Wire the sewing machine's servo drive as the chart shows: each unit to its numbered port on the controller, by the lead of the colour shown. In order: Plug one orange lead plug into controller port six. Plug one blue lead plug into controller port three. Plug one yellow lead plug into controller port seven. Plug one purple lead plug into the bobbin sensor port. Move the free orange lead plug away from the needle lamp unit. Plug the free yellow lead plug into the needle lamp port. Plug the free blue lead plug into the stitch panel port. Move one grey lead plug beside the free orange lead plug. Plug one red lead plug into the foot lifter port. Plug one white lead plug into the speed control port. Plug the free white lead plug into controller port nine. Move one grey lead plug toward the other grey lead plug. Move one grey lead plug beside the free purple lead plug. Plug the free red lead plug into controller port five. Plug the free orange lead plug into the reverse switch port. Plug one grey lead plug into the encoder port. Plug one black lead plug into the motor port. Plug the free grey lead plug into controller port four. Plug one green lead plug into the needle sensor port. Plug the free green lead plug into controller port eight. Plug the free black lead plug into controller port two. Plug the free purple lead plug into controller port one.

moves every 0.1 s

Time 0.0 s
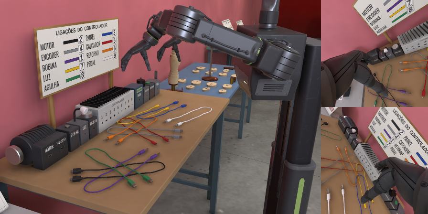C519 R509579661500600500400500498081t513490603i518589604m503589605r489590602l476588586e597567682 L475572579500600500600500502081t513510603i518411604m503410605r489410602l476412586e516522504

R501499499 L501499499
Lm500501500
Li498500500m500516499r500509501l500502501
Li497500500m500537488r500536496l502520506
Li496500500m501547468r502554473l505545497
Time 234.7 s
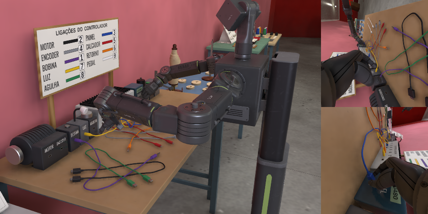C519 R476649713443579521462498407003t513529605i513552606m505538553r491536547l482535542e573592700 L450617530449582526453500412018t513482605i513440605m505463562r492466555l482468550e521581460

R498497501t500517493i503482493
R499498501t500520492i503479492
Rt500522491i503477490
Rt501524489i504474488
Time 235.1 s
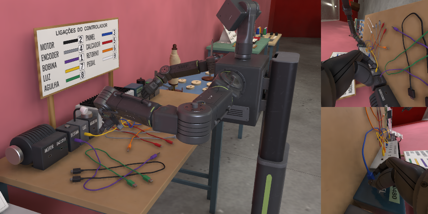C519 R476648713443579521462498408002t513530604i515552606m505538553r491536547l482535542e573592700 L450617530449582526453500412018t513482605i513440605m505463562r492466555l482468550e521581460

Rt501526487i504472485
hold
Rt501526488
R500499502t500524489i505474487
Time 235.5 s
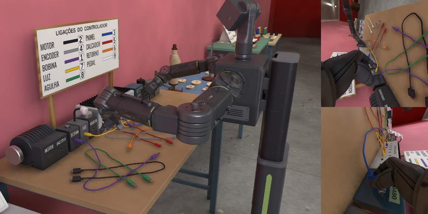C519 R476648713443579521462498407002t514531604i513552605m505538553r491536547l482535542e573592700 L450617530449582526453500412018t513482605i513440605m505463562r492466555l482468550e521581460

R502499503t500523490i505475488
Rt499522490i504476489
R502501502t499521491
R500502500i504477490
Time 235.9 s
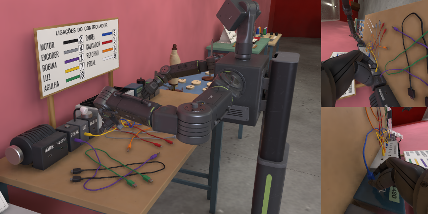C519 R476648713443579521462498407002t513530604i514552606m505538553r491536547l482535542e573592700 L450617530449582526453500412018t513482605i513440605m505463562r492466555l482468550e521581460

R499501498t500520492
R499499496i503478490
R499497497
R499496498
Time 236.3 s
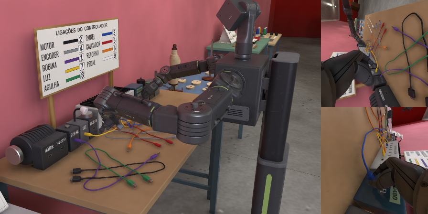C519 R476648713443579522462498408002t512530604i513551605m505538553r491536547l482535542e573592700 L450617530449582526453500412018t513482605i513440605m505463562r492466555l482468550e521581460

R500496500
R501496502
R502497503t500518493i503482493
R502499504t500516494i503484494
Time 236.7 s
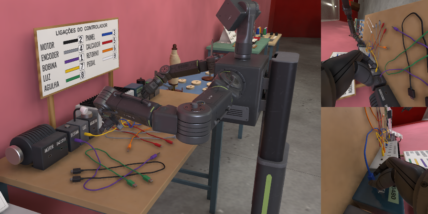C519 R476648713443579521462498407002t512530604i513551605m505538553r491536547l482535542e574591700 L450618530449582526453500411018t513482605i513440605m505463562r492466555l482468550e521581460

R502501503t500518493i503482493
R501502502t501520492i504479491
R499502500
R498501499t502520492
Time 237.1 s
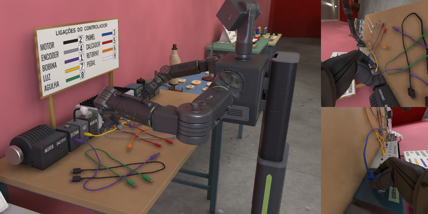C519 R476648713443579521462498407002t511530604i513551605m505538553r491536547l482535542e573592700 L450617530449582527453500411018t513482605i513440605m505463562r492466555l482468550e521581460

R498499500t503520492
R498498501
R498498502
hold
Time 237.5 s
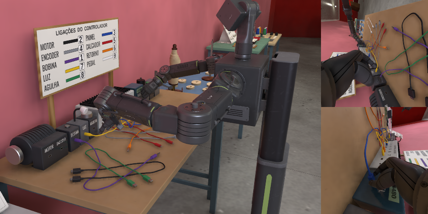C519 R475648713443579521462498407002t511530604i513551605m505538553r491536547l482535542e573592700 L450617530449582527453500412018t513482605i513440605m505463562r492466555l482468550e521581460

hold
hold
R499500501501500503500t502524489i504475488
R498500501502500506500t504531484i506469483
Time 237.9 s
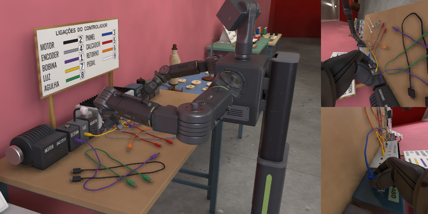C519 R475648713442578522462498407002t512530604i514551605m505538553r491536547l482535542e572592700 L450617530449582527453500412018t513482605i513440605m505463562r492466555l482468550e521581460

R496500501i506469482
R495500502t504531483
R493500503501500502500
R493500503i506469482
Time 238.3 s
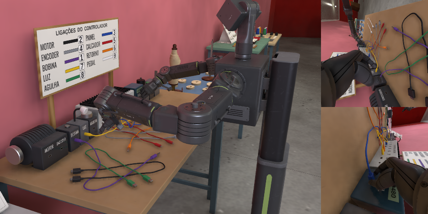C519 R474648714439576522463497407001t512530604i514551605m505538553r491536547l482535542e573593700 L450617530449582527453500412018t513482605i513440605m505463562r492466555l482468550e521581460

R492500504
R492500504
R493500503
hold
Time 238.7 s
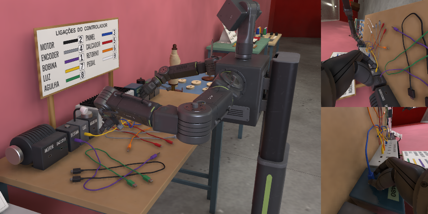C519 R472648714438575523463497407001t514531604i514551605m505538553r491536547l482535542e570594699 L450617530449582527453500412018t513482605i513440605m505463562r492466555l482468550e521581460

hold
hold
hold
R500500501
R503500499
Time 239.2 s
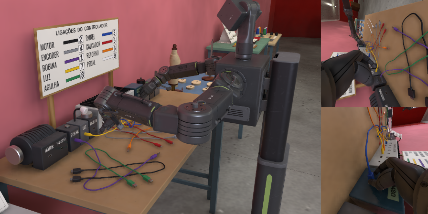C519 R472648714438575523463497407001t514531604i514551605m505538553r491536547l482535542e570594699 L450617530449582527453500412018t513482605i513440605m505463562r492466555l482468550e521581460

R504500499
hold
hold
hold
Rt501524489i504474488
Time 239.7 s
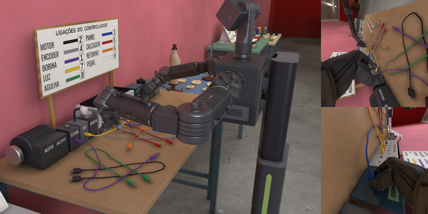C519 R473648714438575523462497407002t512530604i513551605m505538553r491536547l482535542e572594699 L449617530449582526453500411018t513482605i513440605m505463562r492466555l482468550e521581460

Rt500516494i503482493m500501499
Rt499514495i502484494
Rt500518494i502480492
Rt501521491i503477490m500500501
Rt501514495i503485494
Rt500504499i501495499m500499500
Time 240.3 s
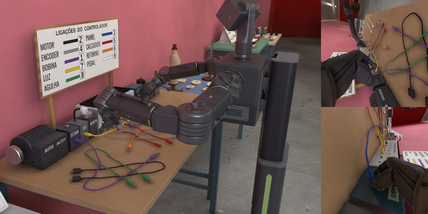C519 R473648714438575523462497407003t512530604i514552606m506538552r491536547l482535542e572594699 L450617530449582526453500411018t513482605i513440605m505463562r492466555l482468550e521581460

Rt500499500i499500500m500500499
Rt500498500i499501500
Rt500498500i500501500
Rt500498500i500502500
Rt500493500i500505500m500500502r500500501l500500501
Rt501491500i500508499m500498506r500499503l500499503
Ri500505499m500499507l501497504
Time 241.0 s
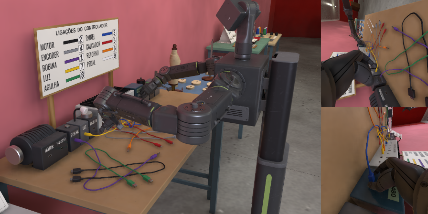C519 R473648714438575523462497407013t512522605i513559606m506538554r491536548l481535544e572594699 L450617530449582526453500412018t513482605i513440605m505463562r492466555l482468550e521581460

Ri500502500r500498505l500499503
Ri500499500m500500505r500500504l500500502
Rr500500503l500500501
Rm500500503r500500503l501500501
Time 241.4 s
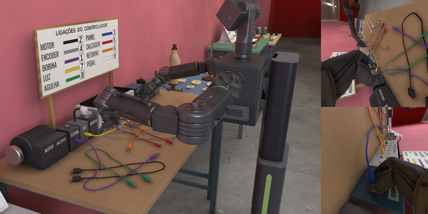C519 R473648714438575523462497407017t512519605i513560605m506537561r491535553l481534547e572594699 L450617530449582526453500412018t513482605i513440605m505463562r492466555l482468550e521581460

R503495499r500500502l501500501
R506490498l501500501
R512481495r500500501l500500501
R520474491l500500501
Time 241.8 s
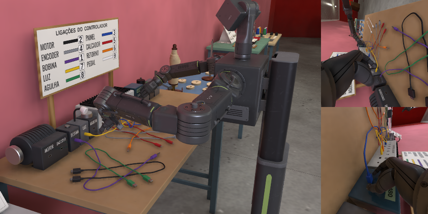C519 R474645713438575523462497407018t512518605i513560605m506537562r491534555l482533548e575592700 L449618530449582526453500412018t513482605i513440605m505463562r492466555l482468550e521581460

R530466487l500500501
R540462483l500500501
R548460481500500499500
R553462480499499498500
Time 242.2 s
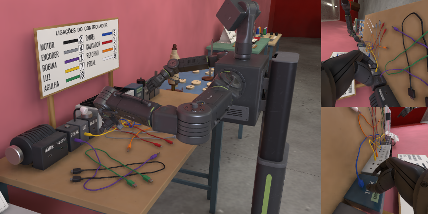C519 R486634709438575524462498408018t512518605i513560605m506537562r491534555l482533549e590586704 L450617530449582527453500412018t513482605i513440605m505463562r492466555l482468550e521581460

R557466482499497496500
R560470484498496495500
R562474486498495494500
R561476487499495493500
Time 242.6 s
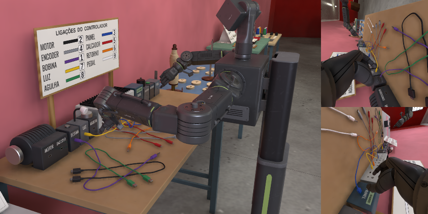C519 R505624703441578521465499407018t512518605i513560605m506537562r491534555l482533549e609581702 L450617530449582527453500412018t513482605i513440605m505463562r492466555l482468550e521581460

R553481489499495493500
R541485491499496494500
R525491495
R512495498499498498500
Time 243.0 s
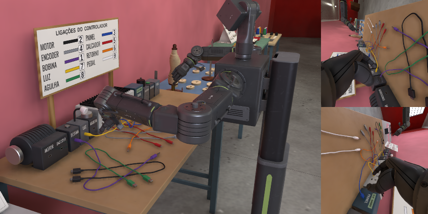C519 R519619700445581519468501405018t512518605i513560605m506537562r491534555l482533549e620578699 L450617530449582527453500412018t513482605i513440605m505463562r492466555l482468550e521581460

hold
hold
hold
hold
R501497499 L501497499
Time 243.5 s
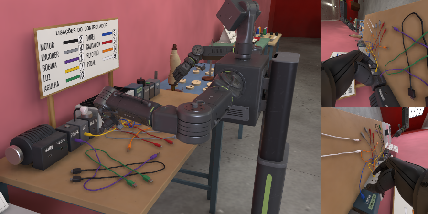C519 R520618700446582518470500405018t512518605i513560605m506537562r491534555l482533549e621578699 L450617530449582526453500412018t513482605i513440605m505463562r492466555l482468550e521581460

R501491499e500493500 L501491500e500491500
R501482499e500485500 L501482500e499483500
R501473500e500478500 L501473500e499476500
R501470500e500476500 L501470499e499475500
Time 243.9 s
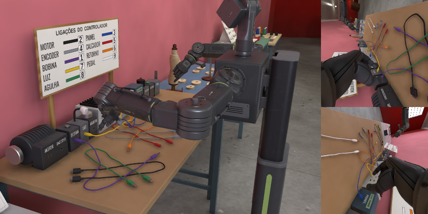C519 R521613700446582517470500405018t512518605i513560605m506537562r491534555l482533549e621574699 L450613530449582526453500411018t513482605i513440605m505463562r492466555l482468550e521577460

R501472500e499476500 L501471499e499476500
R501475499e499477500 L501475499e499477500
R501478499e500477500 L501478500e500477500
R501478499e500477500 L501478500e500477500
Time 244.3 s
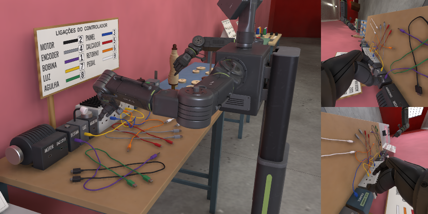C519 R521605700446582518470500405018t512518605i513560605m506537562r491534555l482533549e621567699 L450604530449582526453500411018t513482605i513440605m505463562r492466555l482468550e521569460

R501481500e500477500 L501481500e500477500
Re499482500 Le500482500
hold
hold
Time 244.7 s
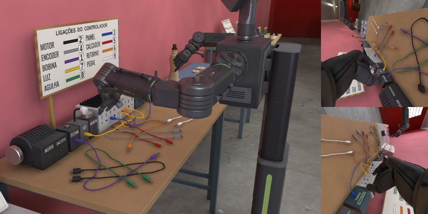C519 R521600700446582518470500405018t512518605i513560605m506537562r491534555l482533549e621560699 L450599530449582526453500412018t513482605i513440605m505463562r492466555l482468550e521563460

hold
L502499501
L507502507500499499500
L514505516499497498500
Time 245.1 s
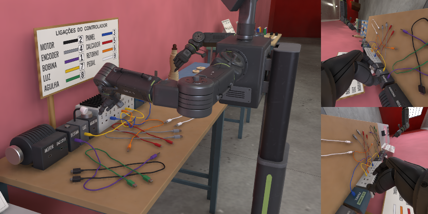C519 R520600700446582518470500405018t512518605i513560605m506537562r491534555l482533549e621560699 L450600531450582526454500411018t513482605i513440605m505463562r492466555l482468550e521563460

L523511529499495497500
L531515540498493496500
L536517547499492496500
L539519550499491495500
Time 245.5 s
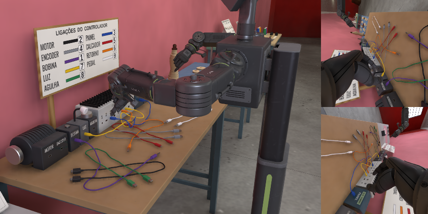C519 R521600700446582518470500405018t512518605i513560605m506537562r491534555l482533549e621560699 L458604542451585521460499408018t513482605i513440605m505463562r492466555l482468550e520563460

L540519551499491495500
L541519552499491495500
L541519552500491495500
L541519552500491495500e459487529
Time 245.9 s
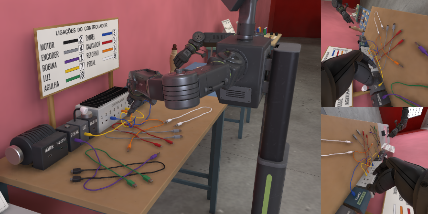C519 R521600700446582518470500405018t512518605i513560605m506537562r491534555l482533549e621560699 L472612561455588513472499404018t513482605i513440605m505463562r492466555l482468550e512560465

L540520552500492494500
R501499499 L540519552500492494500
L540520552500492494500
L541519552501491495500
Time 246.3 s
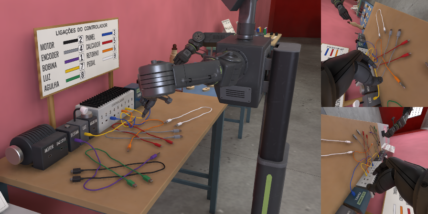C519 R521600700446582518470500405018t512518605i513560605m506537562r491534555l482533549e621560699 L485619578460591507481500402018t513482605i513440605m505463562r492466555l482468550e496557478

L541519552501491495500
L540519552502490495500
L539519552502491495500e467528575
L539519552502491495500
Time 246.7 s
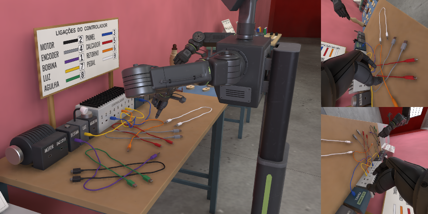C519 R521600700446582518470500405018t512518605i513560605m506537562r491534555l482533549e621560699 L498626595465593504491501400018t513482605i513440605m505463562r492466555l482468550e482565500

L539519552501491495500
L540520551501491495500e491530582
L539521550501491495500e499529579
L538524549501491496500e507532574
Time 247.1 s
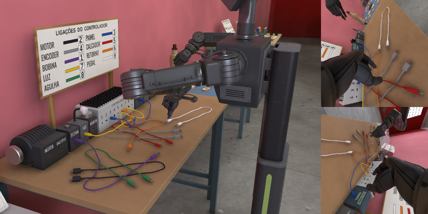C519 R521600701446582518470500405018t512518605i513560605m506537562r491534555l482533549e621560699 L509632610470595501500502400018t513482605i513440605m505463562r492466555l482468550e477575527

L536529546501493496500e514535565
L533533542502494497500e519537555
L526530533
L519524523501498499500
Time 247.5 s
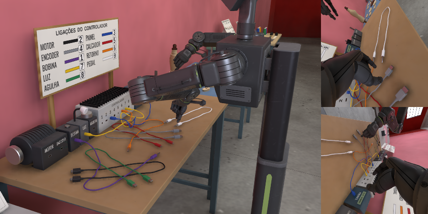C519 R521600701446582517470500405018t512518605i513560605m506537562r491534555l482533549e621560699 L521643626474596500508502400018t513482605i513440605m505463562r492466555l482468550e482586546

L511515513
L507509507
L503504503501499500500
hold
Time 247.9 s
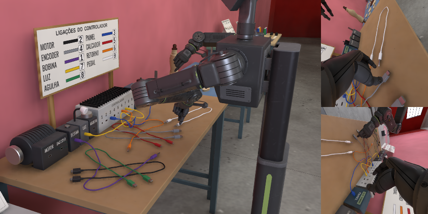C519 R521600700446582517470500405018t512518605i513560605m506537562r491534555l482533549e621560699 L523646628474597500509503400018t513482605i513440605m505463562r492466555l482468550e485590550

hold
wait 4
L500500497
hold
hold
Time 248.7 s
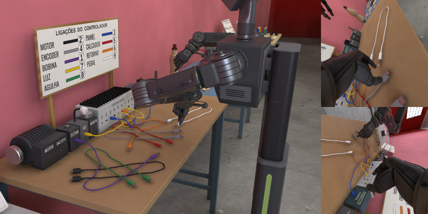C519 R521600700446582517470500405018t512518605i513560605m506537562r491534555l482533549e621560699 L523646628474597500509503400018t513482605i513440605m505463562r492466555l482468550e485590550

hold
hold
L498505498500495500500
L495512497500490500500
L492518496500487500500
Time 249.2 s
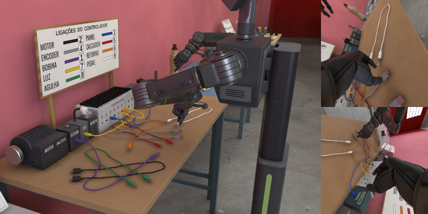C519 R521600700446582517470500405018t512518605i513560605m506537562r491534555l482533549e621560699 L522648628474597499514503401018t513482605i513440605m505463562r492466555l482468550e485592550

L491521496500486500500
L492523496
L494522497e505510499
L496516497500498501500
